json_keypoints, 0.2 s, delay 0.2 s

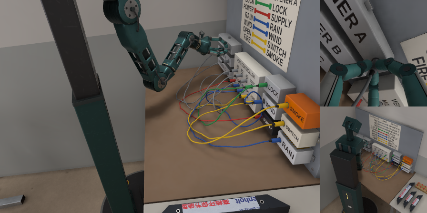R 599 161 197, 93 -23 -28, -7 -87 49, 9, tips 0 -12 152, 11 6 151, -12 7 151. Base. Camera -56 -872 605, 21 83 -52, 94 -31 -11
{"arm": {"points": [486.8, 188.0, 230.0, 599.7, 173.1, 189.6, 597.8, 148.3, 203.6], "thumb": [0.0, -11.8, 151.5], "index": [10.7, 6.2, 151.0], "middle": [-11.8, 6.8, 150.9]}, "base": [0.0, 0.0, 0.000]}

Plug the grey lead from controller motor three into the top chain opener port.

{"arm": {"points": [486.9, 187.7, 228.8, 599.8, 172.1, 188.7, 597.8, 147.8, 202.5], "thumb": [0.0, 7.9, 139.9], "index": [-14.0, -7.6, 133.5], "middle": [12.2, -6.2, 134.2]}, "base": [0.3, 0.0, -0.001]}
